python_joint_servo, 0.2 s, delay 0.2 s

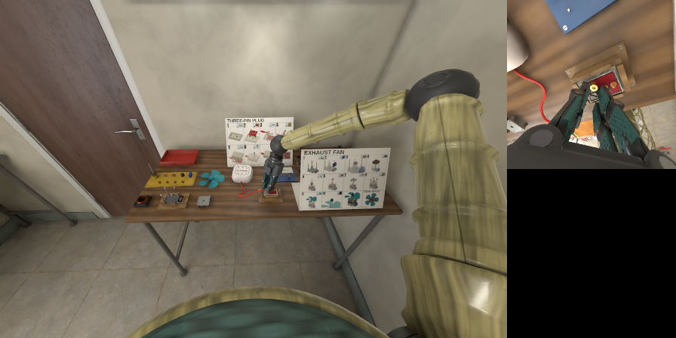R joints 116 31 39 100 131 52 86, 718 -134 73, -19 21 -96, -73 -69 0, 17. Torso joints 703. Camera 135 -9 709, 75 -7 -66, -9 -100 0
arm.servo_j([2.027, 0.534, 0.687, 1.743, 2.293, 0.902, 1.495])
arm.gripper.move(0.017)
torso.move(0.703)

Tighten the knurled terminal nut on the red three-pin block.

arm.servo_j([1.958, 0.501, 0.791, 1.688, 2.130, 1.182, 0.751])
